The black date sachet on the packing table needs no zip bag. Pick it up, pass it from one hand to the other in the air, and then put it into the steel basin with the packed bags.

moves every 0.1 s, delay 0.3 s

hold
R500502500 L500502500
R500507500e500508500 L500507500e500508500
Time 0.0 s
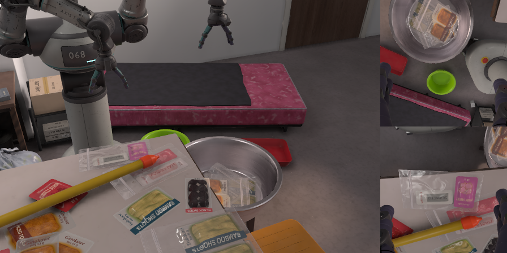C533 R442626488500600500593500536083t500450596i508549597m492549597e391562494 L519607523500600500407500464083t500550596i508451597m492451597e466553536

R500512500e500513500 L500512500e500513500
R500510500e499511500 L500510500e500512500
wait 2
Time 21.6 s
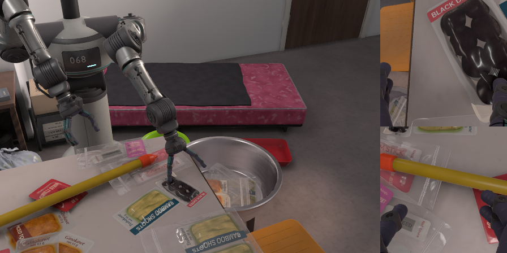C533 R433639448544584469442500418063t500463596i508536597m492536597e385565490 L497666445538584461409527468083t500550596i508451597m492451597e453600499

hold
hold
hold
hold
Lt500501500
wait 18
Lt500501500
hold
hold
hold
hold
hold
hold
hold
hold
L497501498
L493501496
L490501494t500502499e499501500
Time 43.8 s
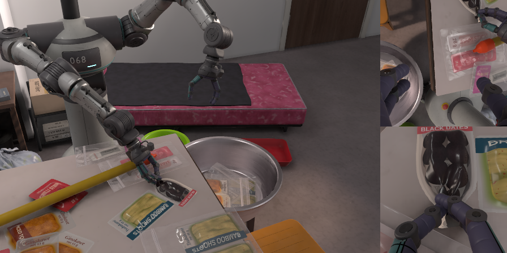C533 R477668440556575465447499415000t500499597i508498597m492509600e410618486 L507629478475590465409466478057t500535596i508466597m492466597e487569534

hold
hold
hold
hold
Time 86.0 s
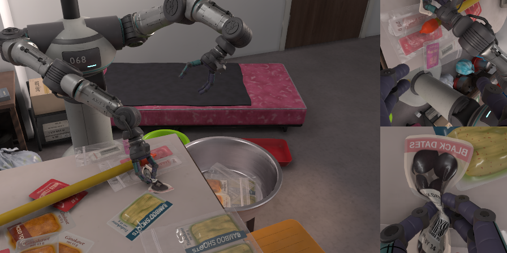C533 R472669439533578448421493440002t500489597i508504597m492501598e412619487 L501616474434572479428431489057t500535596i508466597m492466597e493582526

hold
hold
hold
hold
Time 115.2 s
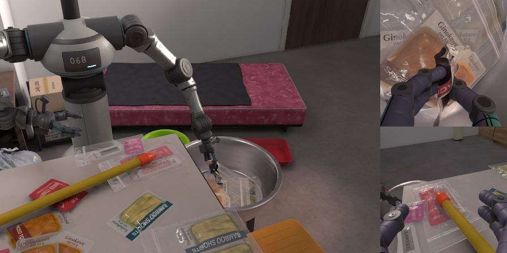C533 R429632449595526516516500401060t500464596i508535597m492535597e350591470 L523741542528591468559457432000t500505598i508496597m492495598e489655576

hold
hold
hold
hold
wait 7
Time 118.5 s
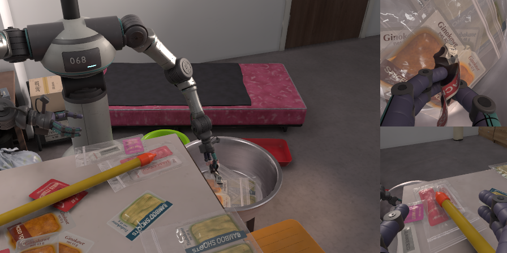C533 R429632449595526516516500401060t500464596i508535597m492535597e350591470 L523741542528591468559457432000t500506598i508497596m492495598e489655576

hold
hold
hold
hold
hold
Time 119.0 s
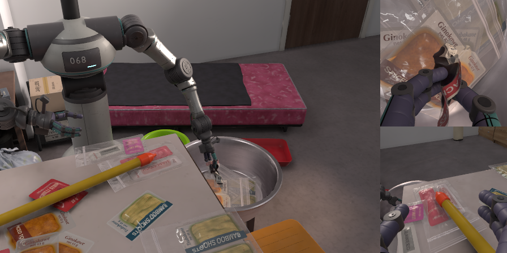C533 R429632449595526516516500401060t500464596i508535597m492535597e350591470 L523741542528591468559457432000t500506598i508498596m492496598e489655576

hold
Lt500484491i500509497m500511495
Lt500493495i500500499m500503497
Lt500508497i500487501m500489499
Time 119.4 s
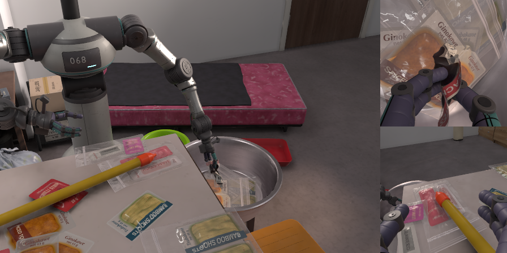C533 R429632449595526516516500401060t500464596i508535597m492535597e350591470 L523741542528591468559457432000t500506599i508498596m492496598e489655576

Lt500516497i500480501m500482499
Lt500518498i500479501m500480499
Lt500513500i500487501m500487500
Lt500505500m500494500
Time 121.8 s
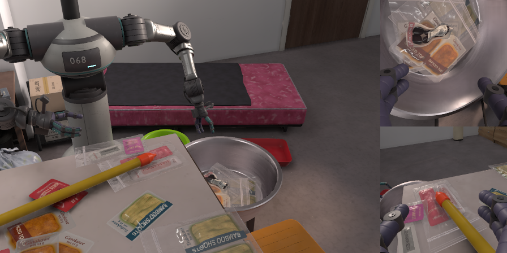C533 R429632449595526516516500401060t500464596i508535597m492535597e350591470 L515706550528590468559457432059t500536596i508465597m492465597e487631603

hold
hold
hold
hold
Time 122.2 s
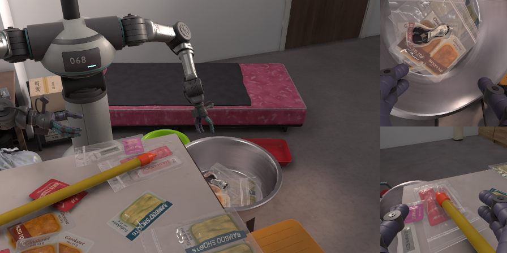C533 R429632449595526516516500401060t500464596i508535597m492535597e350591470 L515706550528590468559457432059t500536596i508465597m492465597e487631603

done
